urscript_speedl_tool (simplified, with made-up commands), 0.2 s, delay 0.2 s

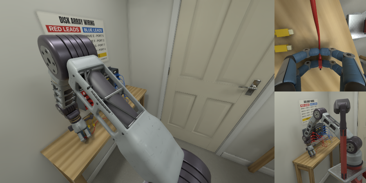R -325 585 394, 23 97 -9, 57 -21 -79, 0, tips 18 -9 130, 18 6 129, -18 10 131, -18 -10 131. Base. Camera 1414, 0 51 86, 100 0 0

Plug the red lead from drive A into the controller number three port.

speedl(in_tool([-0.001, 0.002, 0.007, -0.06, -0.01, -0.03]), a=5)
rq_move(255)
set_thumb([0.000, -0.001, 0.006])
set_index([0.000, 0.000, 0.006])
set_middle([0.000, 0.007, 0.006])
set_ring([0.000, -0.005, 0.006])
set_base([0.000, 0.000, 0.00])
